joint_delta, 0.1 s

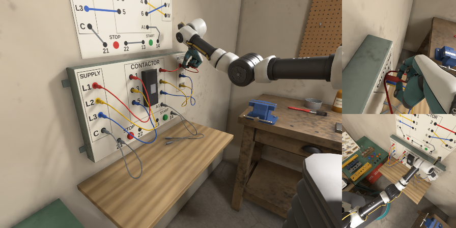R joints 69 38 44 -8 -94 92, 527 -672 369, 49 2 -87, -43 -87 -26, 0, tips 16 36 105, 22 53 107, 7 44 65, -10 41 58, -22 41 52. Torso joints 448. Base. Camera 348 307 549, 24 -88 -41, -97 -25 -2

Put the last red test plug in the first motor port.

R526491459485526496500t504512495i500489494m500501498r500500499l500500499 B500500500
